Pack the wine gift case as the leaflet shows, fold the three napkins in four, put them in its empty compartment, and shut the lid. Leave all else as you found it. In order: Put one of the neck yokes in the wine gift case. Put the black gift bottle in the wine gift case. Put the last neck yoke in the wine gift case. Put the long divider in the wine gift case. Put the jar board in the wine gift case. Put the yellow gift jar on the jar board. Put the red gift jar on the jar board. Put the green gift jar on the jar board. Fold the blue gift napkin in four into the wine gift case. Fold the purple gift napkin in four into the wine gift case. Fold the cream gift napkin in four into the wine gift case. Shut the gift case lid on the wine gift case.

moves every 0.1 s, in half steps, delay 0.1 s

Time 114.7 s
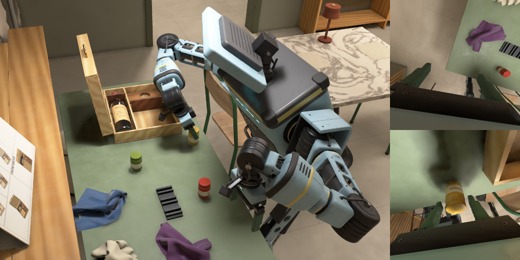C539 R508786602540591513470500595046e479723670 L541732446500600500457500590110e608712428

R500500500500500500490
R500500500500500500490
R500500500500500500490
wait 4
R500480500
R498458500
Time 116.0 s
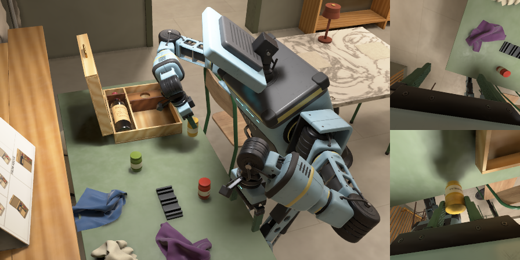C539 R504770603540591512470500595044e481717673 L541733446500600500457500590110e608712428

R442462545
R434470551
R430474555
R429478557
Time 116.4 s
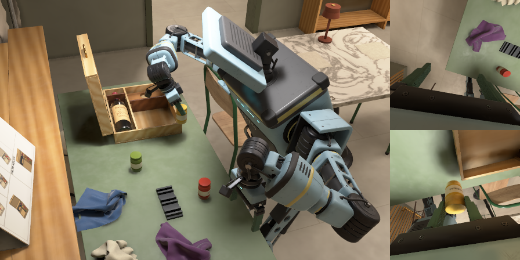C539 R491762614541590512471501596044e488716682 L541732447500600500457500590110e608712428

R431488561
R431496565
R431500567500500502500e520500520
R433500567e518496516
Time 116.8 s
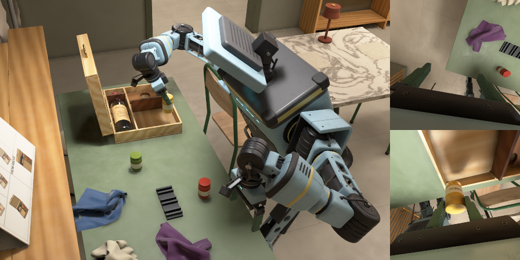C539 R476760628541590512471501596044e493717687 L541733447500600500457500590110e608712428

R431500567
R431500567
R433502567
R433502567
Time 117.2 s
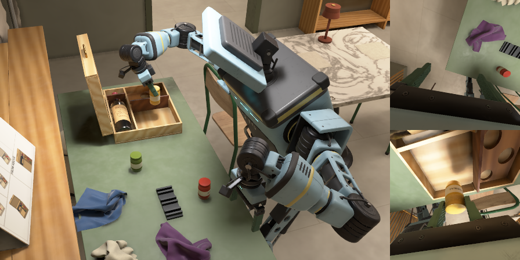C539 R462760643541590511471501596044e495717689 L541733446500600500457500590110e608712428

R431502567502498502500
R431500567
R431500565
R435506563
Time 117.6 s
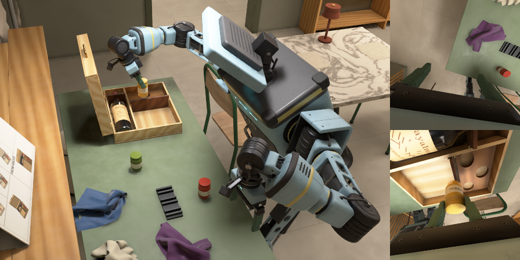C539 R447760658541590511471501596044e493715687 L541732447500600500457500590110e608712428

R450528550502500502500
R468550530
R484564514
R494564504
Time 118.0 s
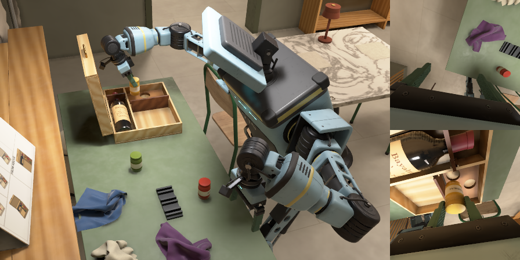C539 R440769666541590512471501596044e490716684 L541732447500600500457500590110e608712428

R500552500
R500536500e496488498
R500518500
hold
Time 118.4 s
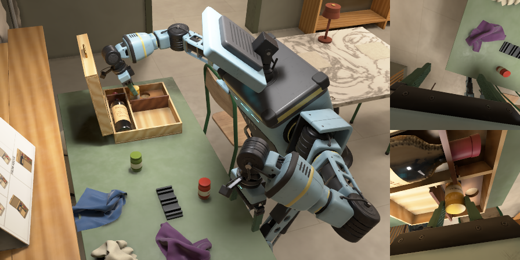C539 R440778666541591512470500596044e489716683 L541732447500600500457500590110e608712428

hold
R500500500
hold
R500504500
R500506500
R500510500
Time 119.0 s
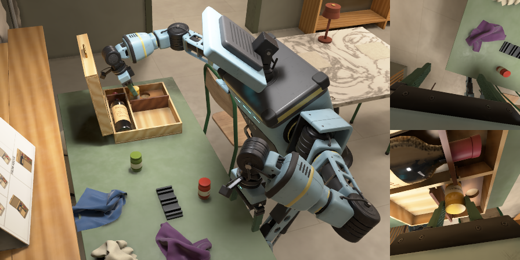C539 R440779666541591512470500596044e489716683 L541732446500600500457500590110e608712428

R500514500
R500516500
R500516500
R500514500
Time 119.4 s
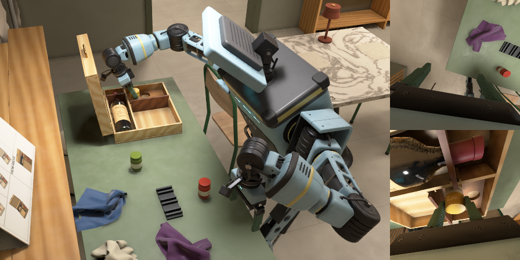C539 R440782666541591512470500596044e489717683 L541732447500600500457500590110e608712428

R500512500
R500508500
R500508500
hold
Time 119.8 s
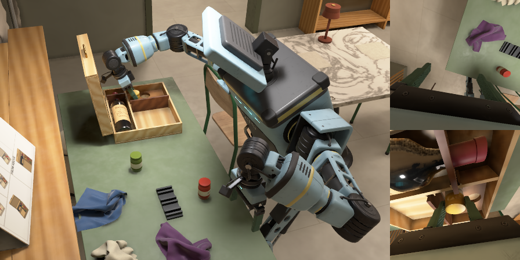C539 R440784666541590513470500595044e488717682 L541732446500600500457500590110e608712428

hold
R500506500500500502510
R500502500
R500500500
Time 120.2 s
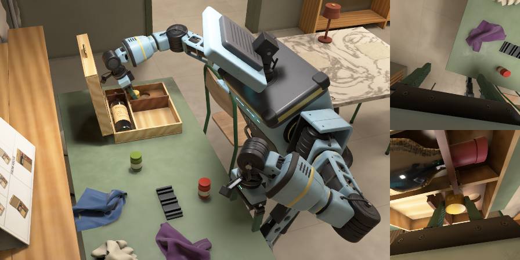C539 R440784666541590513470500595054e489717682 L541733446500600500457500590110e608712428

hold
hold
hold
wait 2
R498480500
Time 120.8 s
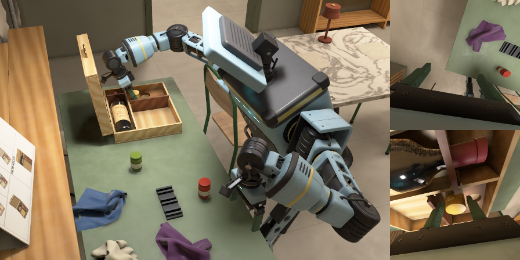C539 R439784666540591513470500595054e489717683 L541732446500600500457500590110e608712428

R498460498500500500503
R500442494
R504436488
R512444468498500502500
